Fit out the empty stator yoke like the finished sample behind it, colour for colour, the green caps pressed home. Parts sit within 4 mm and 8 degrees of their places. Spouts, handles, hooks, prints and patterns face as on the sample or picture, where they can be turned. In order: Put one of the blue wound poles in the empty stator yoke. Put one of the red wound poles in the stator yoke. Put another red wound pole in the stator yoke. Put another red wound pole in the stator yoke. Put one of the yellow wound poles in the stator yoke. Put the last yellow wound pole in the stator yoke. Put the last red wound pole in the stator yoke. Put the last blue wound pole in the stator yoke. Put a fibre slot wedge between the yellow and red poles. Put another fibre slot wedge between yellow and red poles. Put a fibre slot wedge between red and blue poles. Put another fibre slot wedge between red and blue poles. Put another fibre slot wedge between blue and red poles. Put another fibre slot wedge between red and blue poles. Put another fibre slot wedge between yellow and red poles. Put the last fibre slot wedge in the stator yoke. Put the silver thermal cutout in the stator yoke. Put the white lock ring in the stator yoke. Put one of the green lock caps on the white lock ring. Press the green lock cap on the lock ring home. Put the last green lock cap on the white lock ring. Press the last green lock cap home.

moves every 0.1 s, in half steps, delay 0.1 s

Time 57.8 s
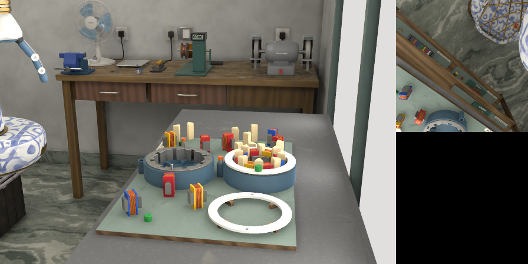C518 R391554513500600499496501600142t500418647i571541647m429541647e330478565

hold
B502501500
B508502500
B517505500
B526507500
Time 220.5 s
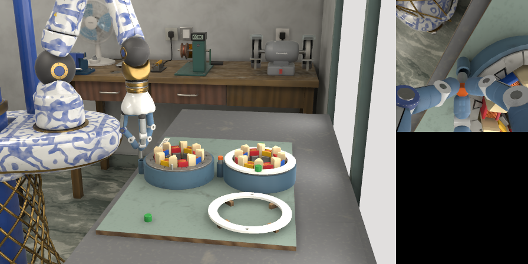C518 R459608555500600500598500483008t500488646i510506646m490506646e426481593

R503506503
R503508503
R502510501
R500512500
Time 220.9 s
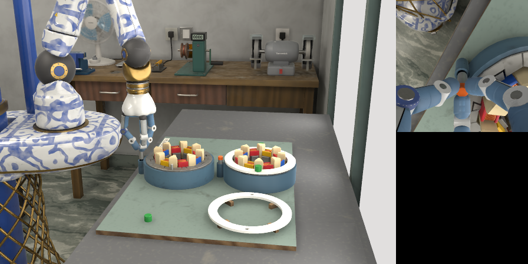C518 R459609556500600500598500483008t500488646i510506646m490506646e427482594

R498512499
R498510499
R500510500
R500512500
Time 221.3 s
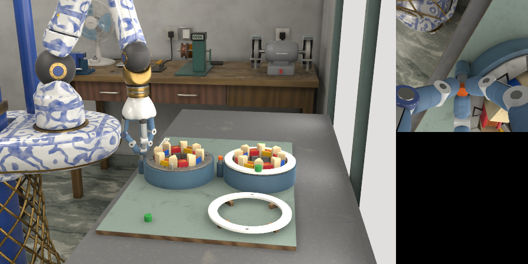C518 R459611556500600500598500483008t500488646i510506646m490506646e430483593

R500512500
hold
hold
hold
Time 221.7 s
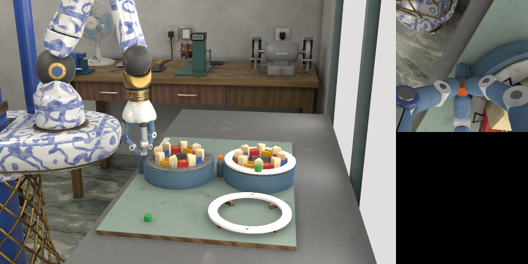C518 R459613556500600500598500483008t500488646i510506646m490506646e432484593

R500500500t500504498i495496497m505497498
Rt500500501i499500500m501500500
Rt500499500i501500500m499500500
Rt500499500i501501500m499501500
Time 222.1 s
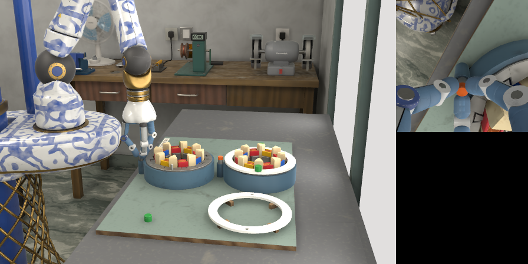C518 R459613556500600500598500483010t500487647i511507647m489506646e432484593

Rt500498499i502501499m498501499
hold
hold
Rt500499500m499501500
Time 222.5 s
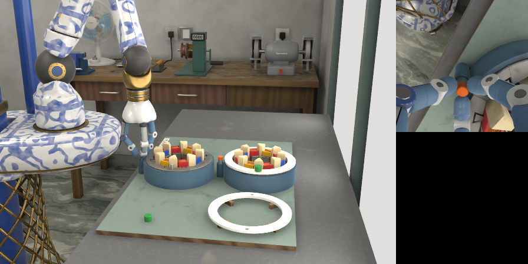C518 R459613556500600500598500483014t500485646i513508646m487507645e432484593

R500492500t500499500i501500501m499501501
R501476498
R510460490500496500500
R527448476500490500500
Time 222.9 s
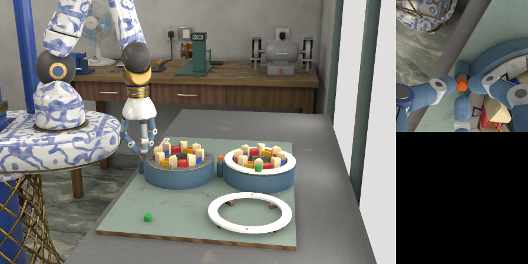C518 R460610556500600500599500483016t500484646i514508647m486508646e430483593

R551450453500484500500
R573464433499476502500
R587482418499470502500e585538484
R592494412500470500500e592548472
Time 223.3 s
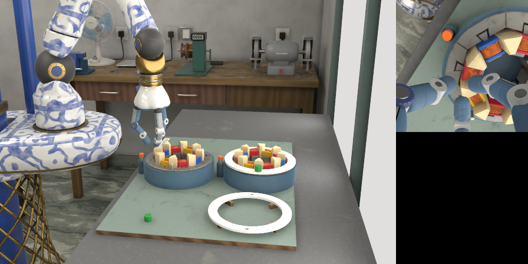C518 R471601544499600500600501497016t500484646i514508647m486508646e431483592

R593500411501470498500e585552458
R594502409500468497500e578556448
R594504409500468497500
R595504412500468497500
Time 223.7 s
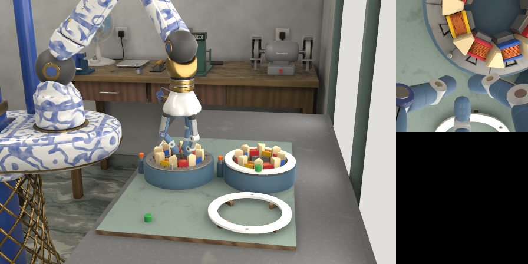C518 R491601526498600501598501519016t500484646i514508647m486508646e450494584

R593506411498468496500
R592510412498470496500
R592518412498470496500
R593530413500470497500
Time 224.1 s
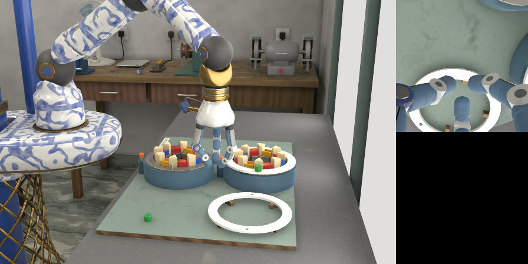C518 R508602509499600500593501538016t500484646i514508647m486508646e462509569

R582542425500474497500
R563554441498478496500
R541554462498486496500
R522546479500494497500
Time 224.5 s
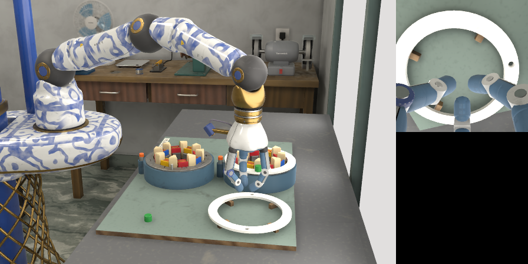C518 R525611492499600500583501556016t500484646i514508647m486508646e469533551

R509528492500498497500
R504512498
hold
hold
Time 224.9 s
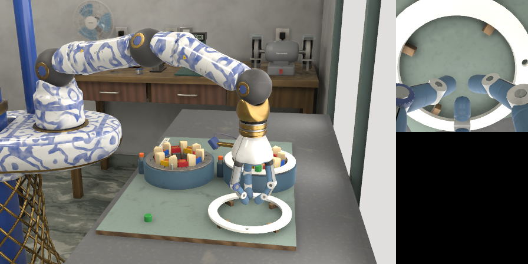C518 R527616491499600500582500557016t500484646i514508647m486508646e469541546

hold
Rt500494502i504503502m495502502
Rt500471506i525515506m475514506
Rt500438500i554532500m445531500
Rt500427486i563536489m437536489
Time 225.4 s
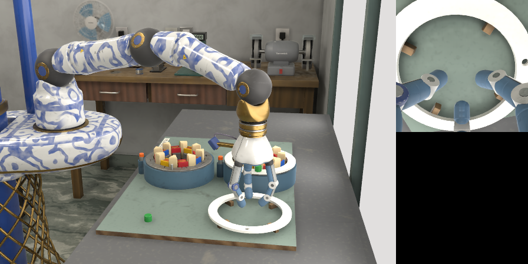C518 R527616491500600500582500557052t500465651i529517652m471517652e469541547

Rt500444479i556532476m444533476
Rt500467480
Rt500485488i516509486
Rt500491493
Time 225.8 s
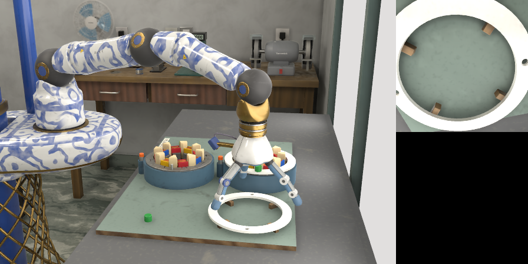C518 R527616491500600500582500557142t500399634i592553632m408553632e469541547

Rt500496495
Rt500499498
R498504499t500499499m499500499
R497516497
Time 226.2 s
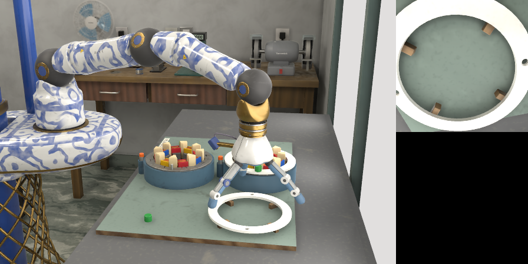C518 R527616491500600500582500557142t500392628i594554630m405555629e469541547

R497526495
R498530493
R498530493
R500530497
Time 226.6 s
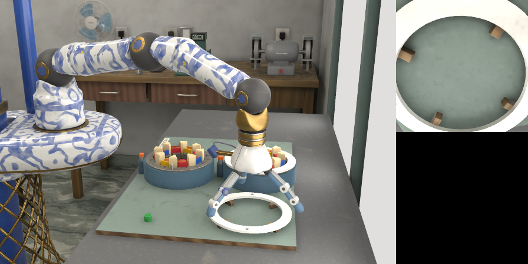C518 R527622490500600500582500557142t500391627i594554630m405555629e469544546

R500524500
R500514500
hold
hold
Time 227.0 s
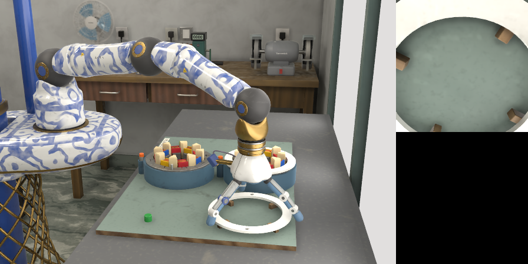C518 R526626489500600500582500557142t500391627i594554630m405555629e470546545

Rt500501501i499499501m501499501
Rt500505504i495497504m505497504
hold
Rt500504503i495498503m505497503
Rt500506505i496498502m505498503
Ri497498502m505498503
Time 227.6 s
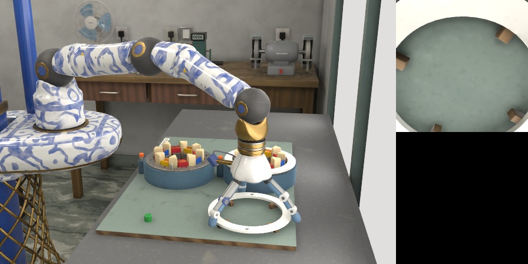C518 R526626489500600500582500557142t500396631i589551634m410552633e470546545

Rt500505505i496498503m505497504
Rt500501500i496498503
Rt500503501i498499501m502498501
Rt500506503i495497503m506497503
Rt500509505i490494506m510495506
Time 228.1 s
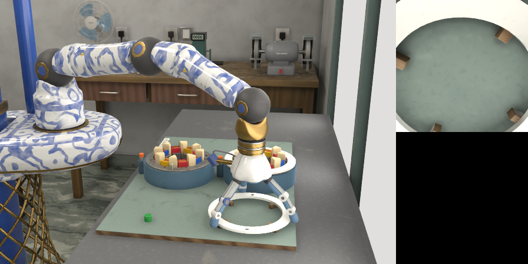C518 R526626489500600500582500557142t500400635i586550636m414550635e470546545

Rm510494506
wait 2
R499486502
R497468503
R491444514e501450527
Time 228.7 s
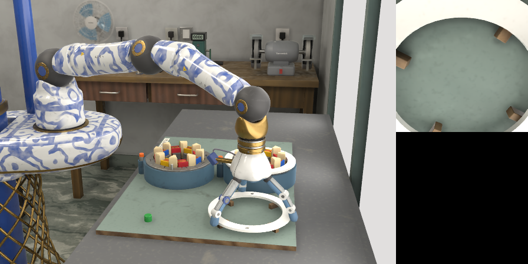C518 R526624489500600500582500557142t500401635i585549636m415550635e470546545

R483426525e499424543
R468420549e494396565
R452426569500500500500
R441442589
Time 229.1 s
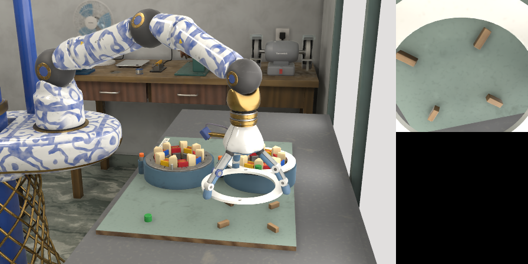C518 R521610497501600500582500557142t500401635i585549636m415550635e469530554

R434462598
R430480603
R428488604
R430494603
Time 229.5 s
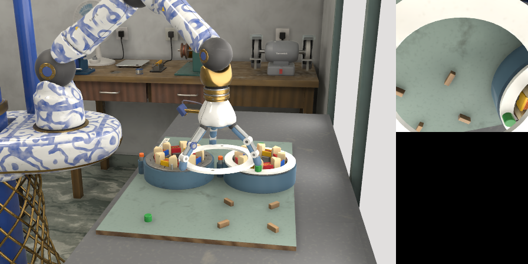C518 R508603517501600500582499557142t500401635i585549636m415550635e461507572

R430500603e447442565
R431506604
R435512599
R442524584
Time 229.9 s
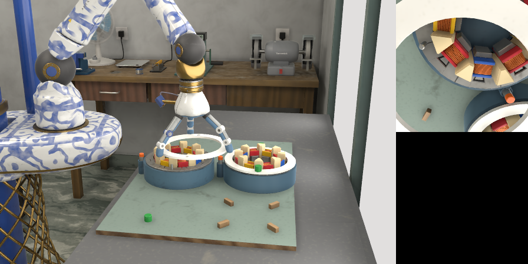C518 R493604539501600500582499558142t500401635i585549636m415550635e449493585

R454532566
R473534540
R488528518
R495516506
